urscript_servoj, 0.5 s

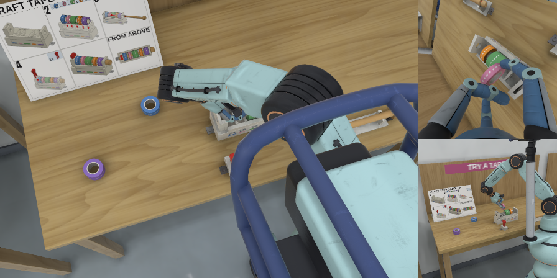R joints -36 32 98 -39 76 -34, 416 134 164, 2 -67 -74, 0 74 -68, 51, tips 0 28 103, 34 15 149, -32 14 149. Torso joints 292. Base. Camera -21 364 1189, 32 -11 -94, -29 -96 1
servoj([-0.6222, 0.5650, 1.7096, -0.6768, 1.3321, -0.5867])
rq_move(164)
set_thumb([0.000, 0.028, 0.103])
set_index([0.034, 0.015, 0.149])
set_middle([-0.032, 0.014, 0.149])
set_torso([0.292])
set_base([0.000, 0.000, 0.0000])

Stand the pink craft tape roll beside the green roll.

servoj([-0.6132, 0.5753, 1.7124, -0.6755, 1.3233, -0.5939])
rq_move(190)
set_thumb([0.000, 0.027, 0.104])
set_index([0.021, 0.013, 0.146])
set_middle([-0.019, 0.012, 0.146])
set_base([0.000, 0.000, 0.0001])
